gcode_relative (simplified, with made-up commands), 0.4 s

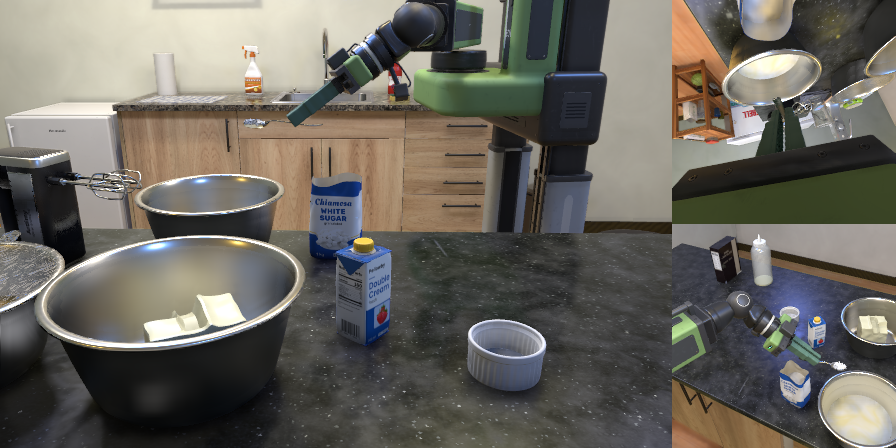R 486 487 253, 81 5 -59, -1 100 7, 6. Camera 505 1467 396, -8 -94 -33, -100 9 -1

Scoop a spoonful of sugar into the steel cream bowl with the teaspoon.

G91 G1 X36.4 Y-6.3 Z-47.8 A-1.9 B15.3 C0.4 S0.3
